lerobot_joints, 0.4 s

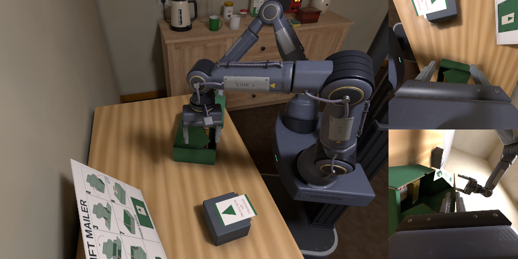R joints 19 36 7 107 64 79 -75, 439 -76 183, 0 100 0, -40 1 92, 11. L joints -13 21 -5 82 -18 81 -68, 480 219 222, 0 0 -100, 99 17 0, 85. Torso joints 399. Base. Camera 432 749 758, 10 -72 -68, -99 -13 -1
{"right_j1.pos": 19.5, "right_j2.pos": 35.7, "right_j3.pos": 7.2, "right_j4.pos": 106.6, "right_j5.pos": 64.4, "right_j6.pos": 78.9, "right_j7.pos": -75.3, "right_grip.pos": 10, "left_j1.pos": -13.2, "left_j2.pos": 21.0, "left_j3.pos": -4.8, "left_j4.pos": 81.8, "left_j5.pos": -18.5, "left_j6.pos": 80.9, "left_j7.pos": -68.2, "left_grip.pos": 78, "t1.pos": 399.0, "forward.pos": 0.0, "left.pos": 0.0, "turn_left.pos": 0.0}

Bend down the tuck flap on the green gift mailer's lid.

{"right_j1.pos": 18.2, "right_j2.pos": 31.7, "right_j3.pos": 1.7, "right_j4.pos": 101.3, "right_j5.pos": 63.5, "right_j6.pos": 87.2, "right_j7.pos": -40.3, "right_grip.pos": 45, "left_j1.pos": -15.5, "left_j2.pos": 24.0, "left_j3.pos": -3.0, "left_j4.pos": 76.8, "left_j5.pos": -18.0, "left_j6.pos": 86.1, "left_j7.pos": -69.2, "left_grip.pos": 78, "t1.pos": 398.3, "forward.pos": 0.0, "left.pos": 0.0, "turn_left.pos": 0.0}
